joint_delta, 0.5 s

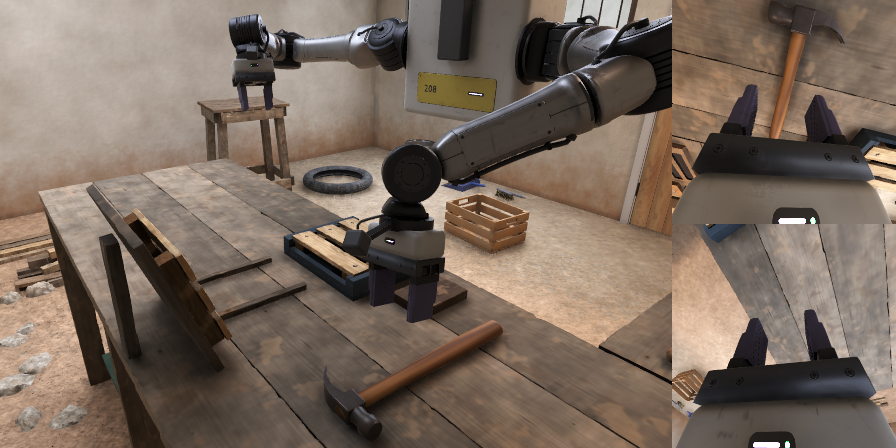R joints 44 82 -34 127 -80 83 -27, 387 -356 292, 15 32 -94, 93 -36 2, 48. L joints 95 40 -117 84 -98 64 41, 626 304 139, 20 14 -97, -9 -98 -16, 60. Torso joints 379. Base. Camera 1065 651 493, -63 -67 -40, -73 68 -1

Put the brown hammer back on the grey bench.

R501499501500500502501500 L512513500528486500518500 B500500500
